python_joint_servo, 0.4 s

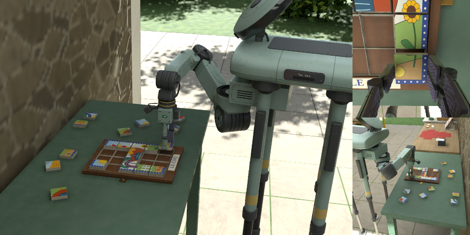R joints 56 109 -62 144 -57 90 84, 451 102 896, 0 0 -100, 16 -99 0, 49. Torso joints 574. Base. Camera -66 1531 1676, 29 -87 -41, -94 -33 2
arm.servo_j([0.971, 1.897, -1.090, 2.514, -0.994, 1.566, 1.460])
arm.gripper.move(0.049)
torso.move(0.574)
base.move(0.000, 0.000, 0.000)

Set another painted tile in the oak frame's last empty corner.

arm.servo_j([0.965, 1.888, -1.140, 2.536, -1.040, 1.536, 1.469])
arm.gripper.move(0.039)
